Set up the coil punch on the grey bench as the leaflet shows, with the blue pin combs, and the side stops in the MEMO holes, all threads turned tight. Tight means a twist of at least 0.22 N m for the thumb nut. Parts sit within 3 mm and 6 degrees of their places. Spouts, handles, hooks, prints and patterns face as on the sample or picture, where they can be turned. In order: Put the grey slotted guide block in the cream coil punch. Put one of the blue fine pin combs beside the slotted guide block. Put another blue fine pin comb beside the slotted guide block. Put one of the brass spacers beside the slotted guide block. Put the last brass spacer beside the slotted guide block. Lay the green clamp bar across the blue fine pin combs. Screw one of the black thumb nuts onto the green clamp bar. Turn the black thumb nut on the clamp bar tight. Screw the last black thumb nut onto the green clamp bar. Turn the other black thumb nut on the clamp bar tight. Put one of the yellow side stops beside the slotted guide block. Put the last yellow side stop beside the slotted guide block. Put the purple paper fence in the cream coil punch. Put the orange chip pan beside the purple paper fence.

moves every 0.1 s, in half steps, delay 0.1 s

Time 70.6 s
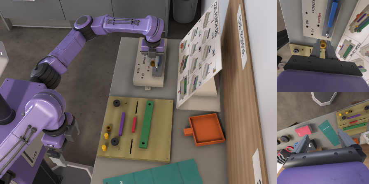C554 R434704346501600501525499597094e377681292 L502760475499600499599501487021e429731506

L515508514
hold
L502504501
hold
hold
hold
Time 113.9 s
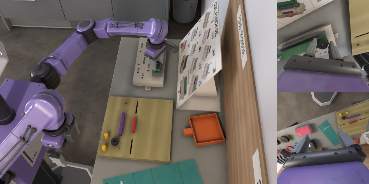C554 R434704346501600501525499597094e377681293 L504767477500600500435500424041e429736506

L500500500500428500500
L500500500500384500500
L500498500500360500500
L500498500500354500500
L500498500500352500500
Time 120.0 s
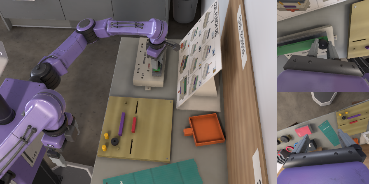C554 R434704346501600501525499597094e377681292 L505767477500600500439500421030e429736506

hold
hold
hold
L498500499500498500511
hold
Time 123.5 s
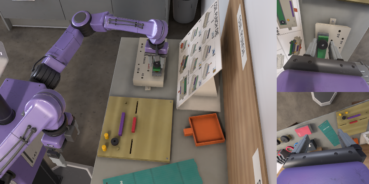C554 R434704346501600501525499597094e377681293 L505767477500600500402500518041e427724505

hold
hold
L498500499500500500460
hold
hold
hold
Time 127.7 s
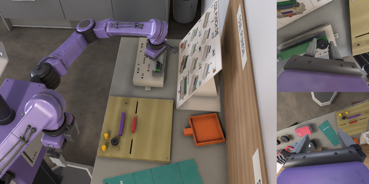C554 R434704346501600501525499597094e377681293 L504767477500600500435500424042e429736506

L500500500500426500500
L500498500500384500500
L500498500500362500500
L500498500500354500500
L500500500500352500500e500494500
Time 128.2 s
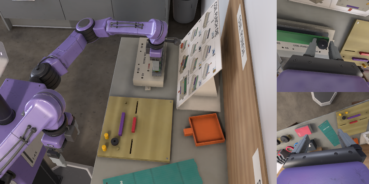C554 R434704346501600501525499597094e377681293 L504767477500600500506500400042e429734506

L500500500500352500500
L500500500500352500500
L500500500502350501500
L500498500502350501500
L498498499500350500500e497492501
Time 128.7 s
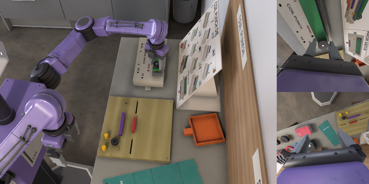C554 R434704346501600501525499597094e377681293 L505768477500600500591500459042e428732506

L498498499500352500500
L499500502500352500500
L500500500500352500500
L500500500500350500500
L500500500500350500500e498492499
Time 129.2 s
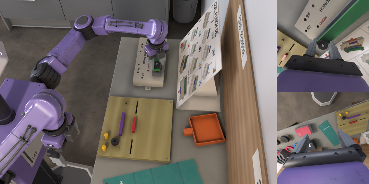C554 R434704346501600501525499597094e377681292 L504767477500600500579500562042e428730506

L500500500500350500500
L500500500500352500500
L500498500500352500500
L500498500500352500500e498492499
L500498500500350500500
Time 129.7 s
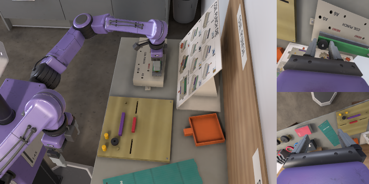C554 R434704346501600501525499597094e377681293 L505767477500600500482500598042e427728506

L500500500500350500500
L500500500500350500500
L498500499500352500500e498490499
L498500499500378500500
L498500499500424500500
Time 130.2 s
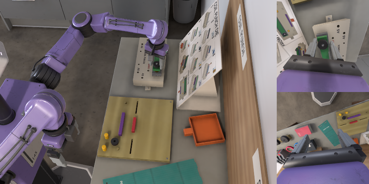C554 R434704346501600501525499597094e377681293 L504767477500600500405500532042e427725506

L500500500
hold
hold
hold
L500500500500500500460
L500500500500500500460
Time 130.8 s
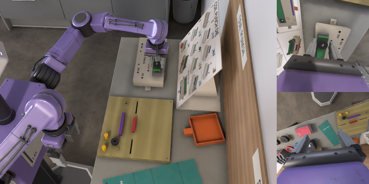C554 R434704346501600501525499597094e377681293 L504767477500600500402500518042e427725506

L500500500500500500464
hold
L498500499500508500500
L498500499500542500500
L498500499500584500500
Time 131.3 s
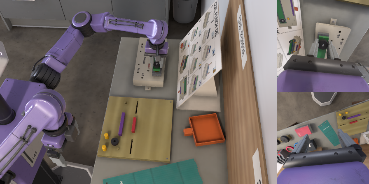C554 R434704346501600501525499597094e377681293 L505767477500600500403500524031e427725506

L498500499500614500500
L498500499500626500500
L498500499500630500500e504516502
L498500499500632500500
L498500499500632500500
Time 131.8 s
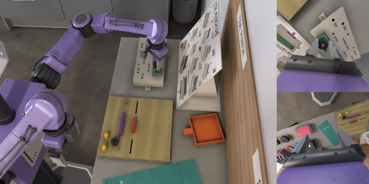C554 R434704346501600501525499597094e377681293 L505768477500600500457500590031e427728506

L498500499500632500500
L498500499500630500500
L498500499500630500500
L498500499500630500500e504516502
L498500499500632500500
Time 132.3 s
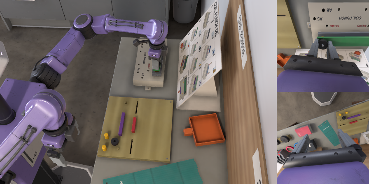C554 R434704346501600501525499597094e377681293 L505768477500600500549500587031e428729506

L498500499500632500500
L498500499500632500500
L498500499500630500500
L498500499500630500500
L498500499500630500500
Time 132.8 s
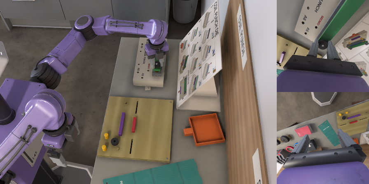C554 R434704346501600501525499597094e377681292 L505768477500600500600500510031e428731506

L498500499500632500500e504514500
L498500499500632500500
L498500499500632500500
L498500499500630500500
L498500499500630500500
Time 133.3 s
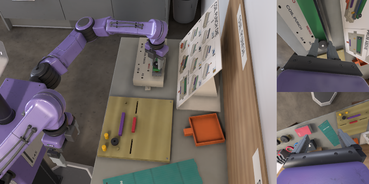C554 R434704346501600501525499597094e377681292 L505768477500600500565500424031e429734506

L498500499500620500500
L498500499500606500500
L498500499500588500500
L498500499500574500500
L498500499500560500500
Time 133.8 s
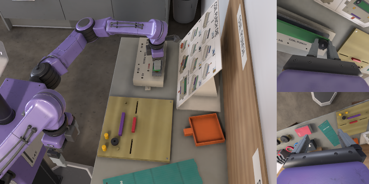C554 R434704346501600501525499597094e377681292 L505768477500600500497500400031e429734506

L498500499500546500500
L498500499500530500500
L498500499500518500500
hold
hold
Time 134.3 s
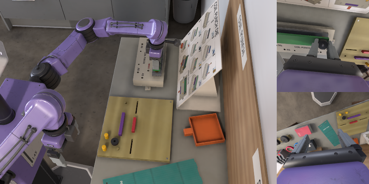C554 R434704346501600501525499597094e377681292 L505768477500600500478500403030e429735506

hold
L498500499500504500511
hold
hold
hold
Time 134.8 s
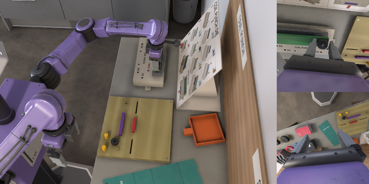C554 R434704346501600501525499597094e377681292 L504768477500600500476500403041e429735506

L500496500
L500484500e506502496
L498466495
L487444476
L475432455500494500500
L462444432500462500500
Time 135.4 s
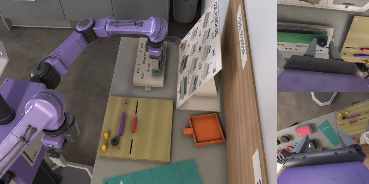C554 R434704346501600501525499597094e377681292 L503762475500600500476500403041e430733505

L452468416500426500500
L442496396500402500500
L432514380499396502500
L426524368499396502500
L422526364499396502500e515480483
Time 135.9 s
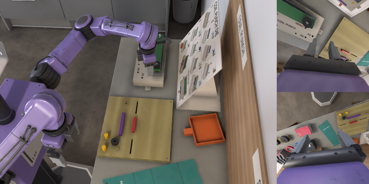C554 R434704346500600501525499597094e377681292 L492757455501600500531500405041e430728504

L421528361499396502500e524476474
L421528361499398502500e530470466
L421528361499398502500e535460455
L420528363499398502500e538452445
L420528363499396502500e540444433
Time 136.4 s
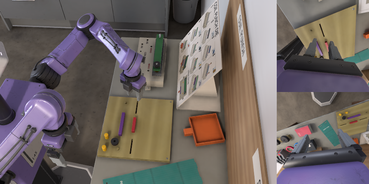C554 R434704346501600501525499597094e377681293 L476763426500600501588500452041e436721497

L424528365497396501500e538438423
L431528377498390499500e533438418
L439532392498392499500e526442419
L448544410497420501500e525462426
L457554423497456501500e527484435
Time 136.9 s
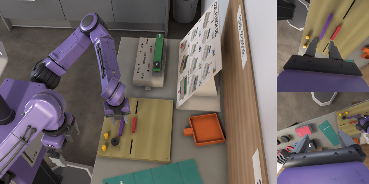C554 R434704346501600501525499597094e377681292 L461769400500600501596500527041e443708480

L472554448
L485544471
L495530488
L498516495
L499508497
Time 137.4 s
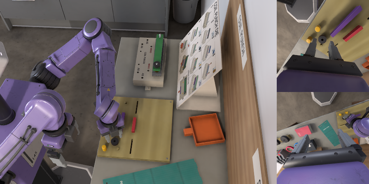C554 R434704346501600501525499597094e377681293 L456779392500600500592500538041e446709474

hold
L500502500
hold
hold
L498510499
L498520499
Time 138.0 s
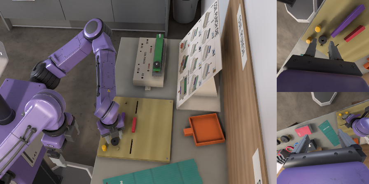C554 R434704346501600501525499597094e377681293 L456779392500600500592500538041e446709474

L498532499
L500536500
L500534500
L500528500
L500520500
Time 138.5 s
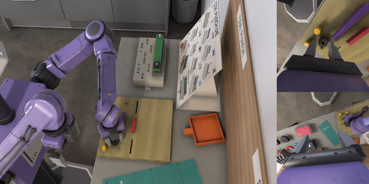C554 R434704346501600501525499597094e377681293 L456786392500600500592500538041e448711473

Le504508500
L500506500
hold
hold
hold
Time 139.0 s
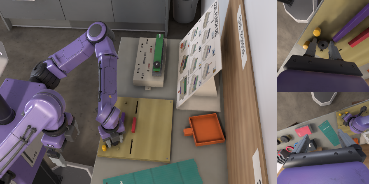C554 R434704346501600501525499597094e377681292 L456788392500600500593500538041e449713473

hold
L498500499500500500460
hold
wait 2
L500490500
L501474503
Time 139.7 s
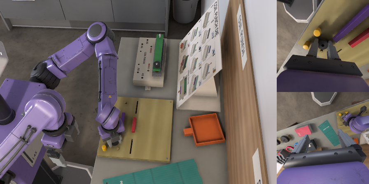C554 R434704346501600501525499597094e377681292 L456788392500600500592500538032e449712473

L505444512e483482516
L511412528e470476534
L520402550500484500500e458474550
L527414571500454500500e449476559
L539438597502424501500e442486574
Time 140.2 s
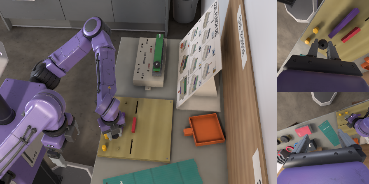C554 R434704346501600501525499597094e377681292 L458774397500600499591500542032e442708481

L548460619502402501500e436502585
L558474637502392501500e432518589
L559482647502390501500e433532587
L561484652502392501500e434540579
L561484652502394501500e439544570
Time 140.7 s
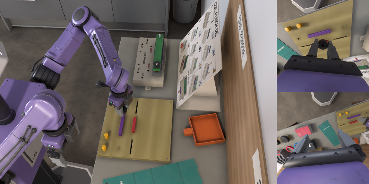C554 R434704346501600501525499597094e377681292 L469766423500600499541501591032e428712499

L561486652502394501500e448546557
L561486652504394502500e458554549
L561486652504394502500e469562541
L560486654504392500500e475558532
L562486655503392499500e482548523
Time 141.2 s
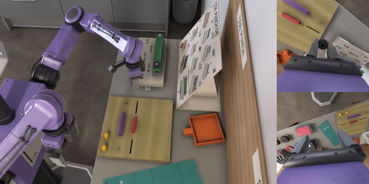C554 R434704346501600501525499597094e377681292 L482762455500600499467501594032e419724510

L562486655503392499500e488532514
L560486654502394501500e497514505
L560486654502394501500e505500498
L560486654502394501500
L562486655504392500500
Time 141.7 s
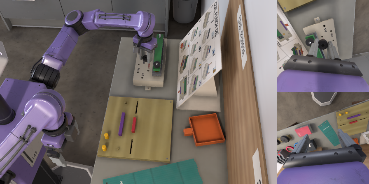C554 R434704346501600501525499597094e377681292 L495759487500600498410500544032e418727511

L559486647504386500500
L554488635504378500500
L549492622504390497500
L545502609504420497500
L537512587504454497500
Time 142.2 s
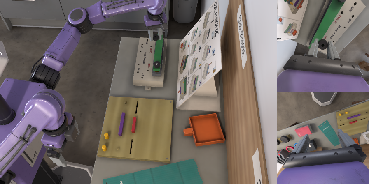C554 R434704346501600501525499597094e377681292 L507757515499600499406499466032e427718503

L525520559
L515522534
L506518516
L502510505
hold
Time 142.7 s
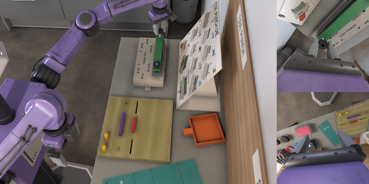C554 R434704346501600501525499597094e377681293 L511761525500600500412500453032e432719499

hold
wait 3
L500502500
L498506499
L498510499
L500512500
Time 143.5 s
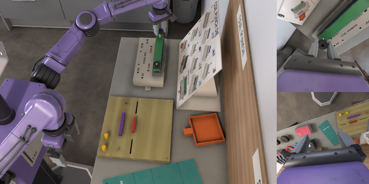C554 R434704346501600501525499597094e377681292 L511762525500600500412500453032e432719500

L501512498
L501512498
L500512500
L500514500
L500512500
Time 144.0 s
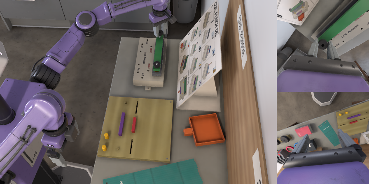C554 R434704346501600501525499597094e377681292 L511765525500600500412500453032e431720500

L498512499
hold
hold
hold
L497500501499548502500
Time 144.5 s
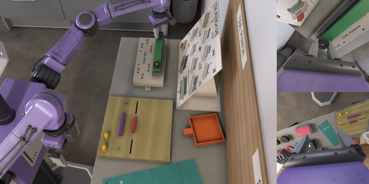C554 R434704346501600501525499597094e377681293 L511766525501600500412500453032e431721501

L499500502499598502500
L499500502500634500500e503516504
L499500502500646500500
L499500502502648501500
L500500500502648501500
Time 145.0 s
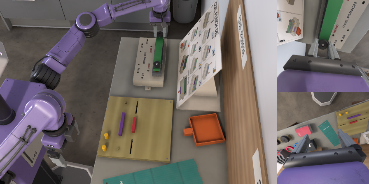C554 R434704346501600501525499597094e377681293 L511766525500600500404500527032e431723502

L500500500502648501500
L500500500502648501500e503514504
L500500500500650500500
L500500500502650501500
L500500500502650501500
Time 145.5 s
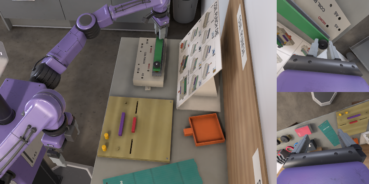C554 R434704346501600501525499597094e377681292 L511766525500600500479500598032e432725502

L500500500502648501500
L500500500500648500500
L500500500502648501500e501516503
L498500499500650500500
L498500499500650500500
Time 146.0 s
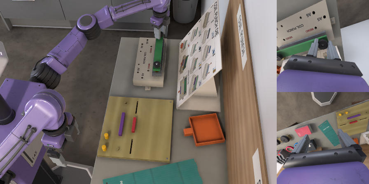C554 R434704346501600501525499597094e377681292 L511766525500600500577500564032e432728502

L498500499500650500500
L498500499500648500500
L498500499500648500500
L498500499500648500500
L498500499500650500500
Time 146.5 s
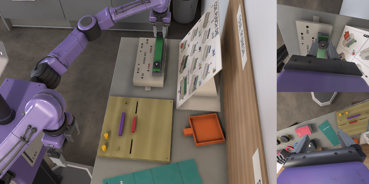C554 R434704346501600501525499597094e377681292 L511766525500600500592500462032e432729503

L498500499500650500500e501514503
L498500499500650500500
L498500499500640500500
L498500499500600500500
L498500499500554500500
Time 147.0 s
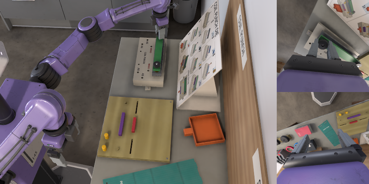C554 R434704346501600501525499597094e377681292 L511766525500600501511501401032e432731503

hold
hold
hold
hold
L498500499499500502510
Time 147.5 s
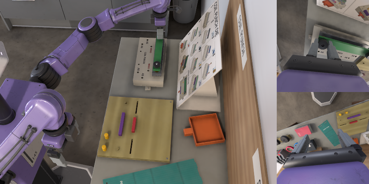C554 R434704346501600501525499597094e377681292 L511766525500600501496501400032e432731503

hold
L498500499
hold
L500500500500472500500
L500500500500426500500
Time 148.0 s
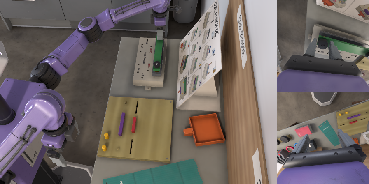C554 R434704346501600501525499597094e377681292 L511767525500600500499500400042e433731503

L500500500501384498500
L500500500501362498500
L500498500500354500500
L500498500500352500500e501500498
L500498500500350500500
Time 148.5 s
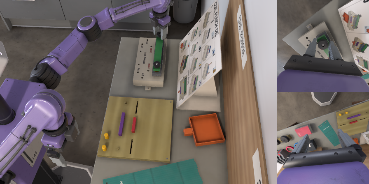C554 R434704346501600501525499597094e377681292 L511767525500600500580500441042e432729503

L500500500500352500500
L500500500500350500500
L501498498500352500500
L498500499500352500500
L501498498500352500500
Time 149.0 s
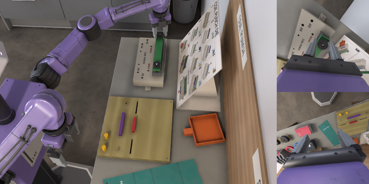C554 R434704346501600501525499597094e377681292 L511767525500600500590500544042e432728503

L500500500500350500500
L500498500500350500500e501494498
L500500500500350500500
L500500500500352500500
L500500500500352500500
